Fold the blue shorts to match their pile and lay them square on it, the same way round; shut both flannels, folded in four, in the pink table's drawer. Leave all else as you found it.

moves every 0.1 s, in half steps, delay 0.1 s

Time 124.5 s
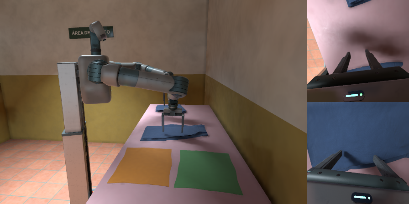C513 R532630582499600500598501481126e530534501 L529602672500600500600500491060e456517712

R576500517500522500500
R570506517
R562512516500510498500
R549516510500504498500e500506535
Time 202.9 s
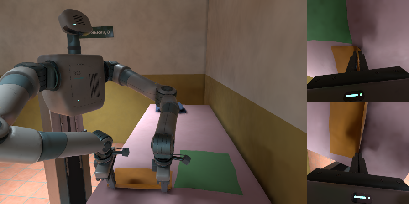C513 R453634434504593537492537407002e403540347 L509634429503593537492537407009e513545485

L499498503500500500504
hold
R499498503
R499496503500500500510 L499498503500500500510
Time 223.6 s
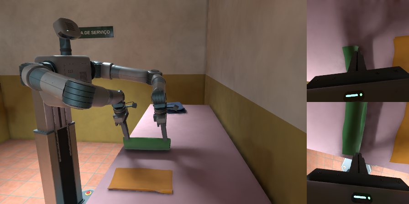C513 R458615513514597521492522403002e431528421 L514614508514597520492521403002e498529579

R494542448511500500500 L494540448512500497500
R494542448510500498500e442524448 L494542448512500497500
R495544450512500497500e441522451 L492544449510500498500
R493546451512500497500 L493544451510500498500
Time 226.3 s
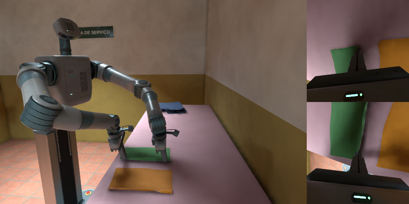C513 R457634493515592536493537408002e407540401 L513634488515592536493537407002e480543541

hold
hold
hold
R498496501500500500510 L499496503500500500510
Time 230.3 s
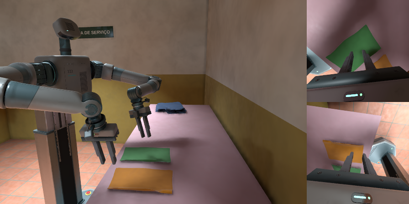C513 R453600423510595528402505517036e367514382 L485612516525596487582472450036e496543605

R512496476501526508500 L443516513491478493500
R508496484502518506500 L461510510494484496500
R503496492501510502500
hold
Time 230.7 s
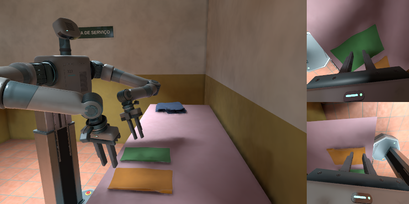C513 R456600418510595528406500533036e368514382 L475615518531594486587466463036e494551602

hold
hold
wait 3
R499498503 L498500501
hold
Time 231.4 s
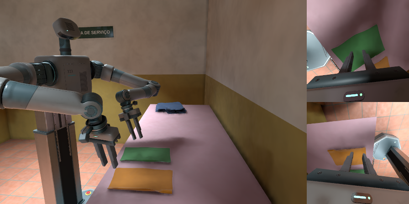C513 R456600417510595528406500535036e368514382 L474615519531594487587466464036e494551601

hold
hold
hold
B497495503
B491486509
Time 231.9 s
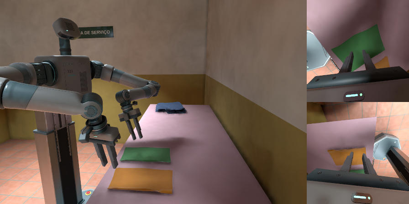C513 R456600417510595528406500535036e368514382 L474616518531594487587466464036e494551601

B485475516
B480465522
B475457527
B471451530
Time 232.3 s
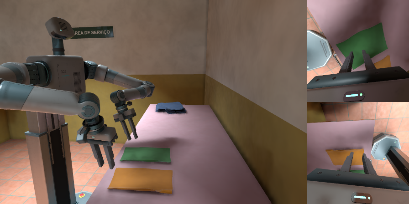C513 R452599415509596528404500530036e366514376 L464616517532594488589466469036e483551600

B469447533
B469445535
B469444536
B470446534
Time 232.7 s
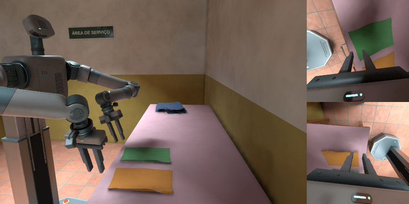C513 R444599408506595529402500520036e363514361 L446615511533594492592466478036e457551596

B471450532
B474456528
B478463524
B483471518
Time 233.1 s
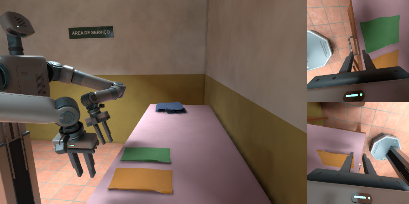C513 R438600402503595530401500511036e362514347 L430615504534594495593466487036e432551590

B489481512
B495492506
hold
hold
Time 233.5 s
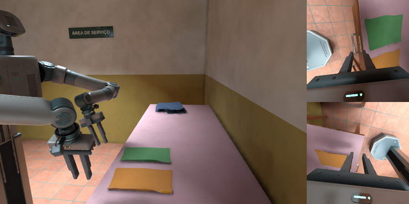C513 R436600399502595530400500507036e362514341 L425616501534594496593466490036e422551587

hold
hold
hold
hold
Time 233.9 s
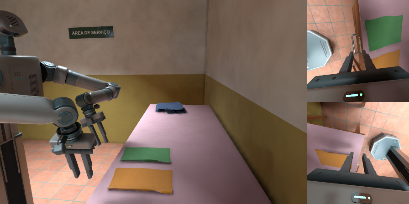C513 R436600400502595530400500507036e362514342 L425616502534594496594466490036e422551587

hold
hold
hold
hold
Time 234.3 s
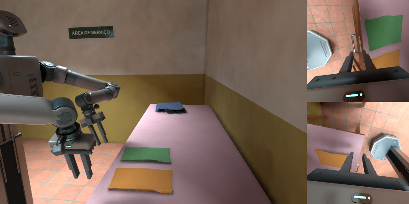C513 R436600400502595530400500507036e362514341 L425616502534594496594466490036e422551587

hold
L492514503
L487534505
L481560506
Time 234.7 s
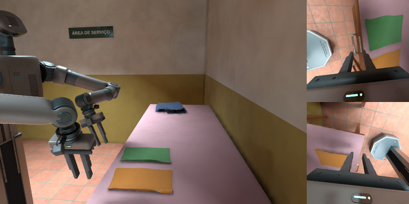C513 R436600400502595530400500507036e362514341 L425617502534594496594466490036e422552587

L481578506
L483590506
L488596505
L498598504500500498500
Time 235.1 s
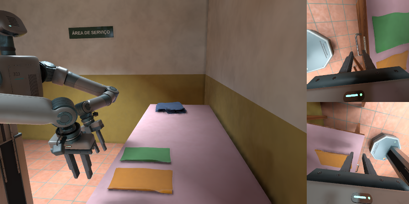C513 R436600400502595530400500507036e362514341 L422630502534594496594466490036e418559588

L508596501
L518586500
L528576499e489522495
L528560499500500500500
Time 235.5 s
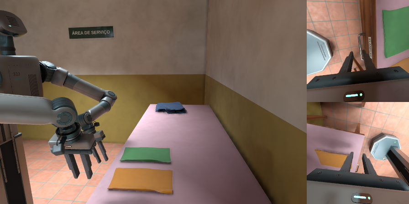C513 R436600400502595530400500507036e362514341 L424645502534594496593466490036e414567588

L526544499
L516524500
hold
hold
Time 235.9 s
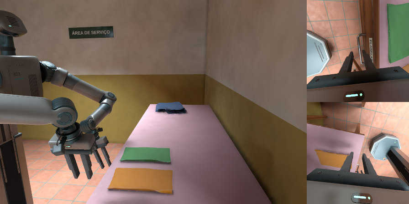C513 R436600400502595530400500507036e362514341 L428653502534594497593466490036e413569587

hold
L498500502
L502502502
L504506502500500500495
L508508501
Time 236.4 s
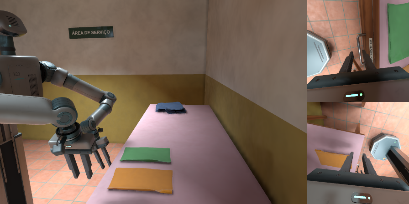C513 R436600400502595530400500507036e362514341 L428653502534594497593466490033e413569587

L508510499
L508510499
L508510501
L506510501
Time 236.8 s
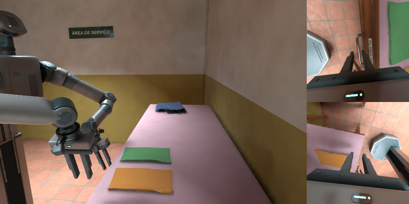C513 R436600400502595530400500507036e362514341 L430655502534594497593466490031e413570586

L506510501498502500497
L506510501
L506510501
L506512501
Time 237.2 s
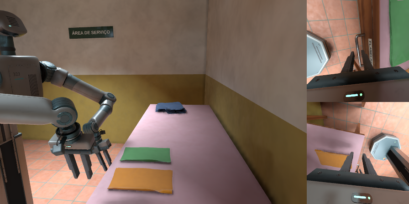C513 R436600400502595530400500507036e362514341 L431657502534594496593466489028e413570586

L506512501
L506512499
L506512501500500498500
L504512502
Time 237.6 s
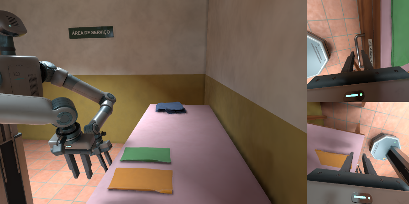C513 R436600400502595530400500507036e362514341 L433659502534594496593466489028e413571586

L504512502
L504512500
L504512500
L502512502
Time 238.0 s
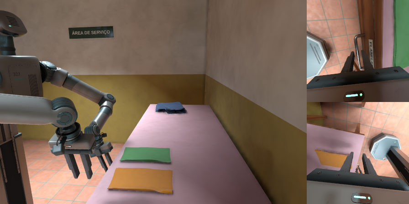C513 R436600400502595530400500507036e362514341 L434661502534594496593465489028e412572586

L502512502
L502512502
L502512502
L502512502
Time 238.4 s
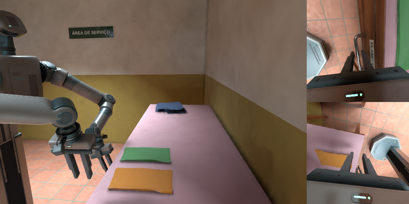C513 R436600400502595530400500507036e362514341 L434664502534594496593465489028e412573585

L500510502
L500506500
hold
hold
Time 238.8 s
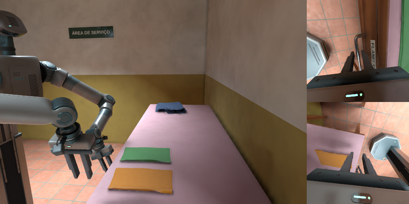C513 R436600400502595530400500507036e362514341 L435665501534594496593465489028e411574585

hold
L498500502500500500472
hold
hold
L496500502
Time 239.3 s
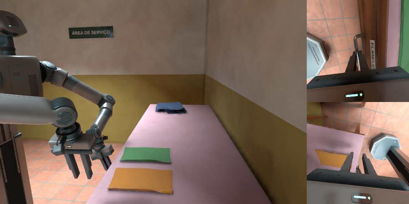C513 R436600400502595530400500507036e362514341 L435665501535594496593465489012e411574584

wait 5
L492500503
L488500503
L480500504
L470500505
L458500506
L449500508
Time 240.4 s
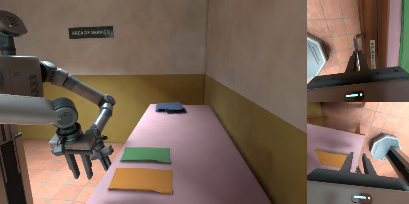C513 R437600400502595530400500507036e361514341 L434665501535594496593465489012e411574585

L441500508
L437500509
L431500509
L427500510
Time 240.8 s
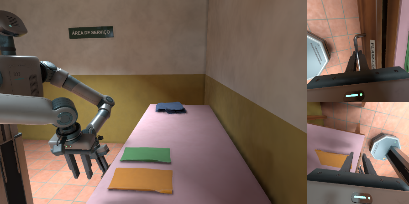C513 R436600400502595530400500507036e361514341 L427665502535593496593464490012e409576586

L423500510
L419500511
L417500511
L415500511
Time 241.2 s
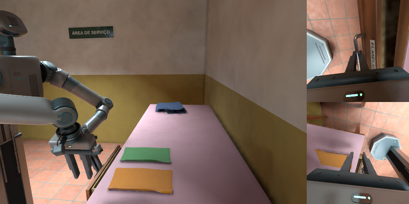C513 R437600400502595530400500507036e361514341 L417665504536593496593464490012e406579587

L415500511
L417500511
L419500511
L421500511
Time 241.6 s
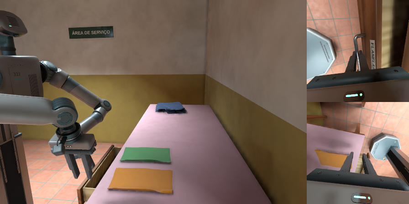C513 R436600400502595530400500507036e361514341 L406665505536593496593464490012e402583588

L425500510
L429500510
L436500507
L446500506
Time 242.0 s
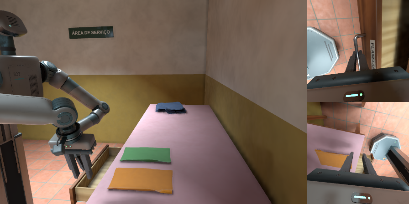C513 R436600400502595530400500507036e361514341 L397665506536593496593464490012e399587588

L454500505
L462500504
hold
hold
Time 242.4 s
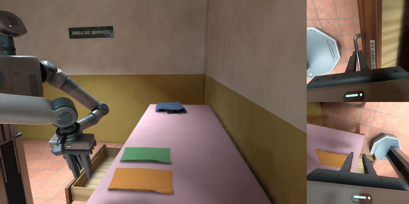C513 R436600400502595530400500507036e361514341 L392665507536593496593464490012e398588587

hold
Le526480483
L478500502
L474500503
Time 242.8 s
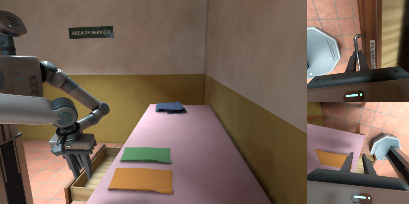C513 R436600400502595530400500507036e361514341 L392665507536593496593464490012e399587586

L470498503501502506500
L468498503
L466498504501500508500
L466498504
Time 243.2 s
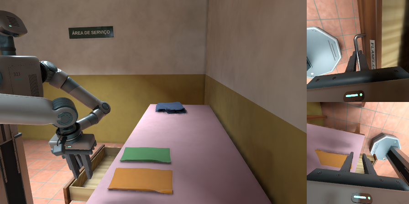C513 R437600400502595530400500507036e361514341 L390665507535594496593465490012e401586585

L466498504501500508500
L466498504
L466498504
L466498504501500506500
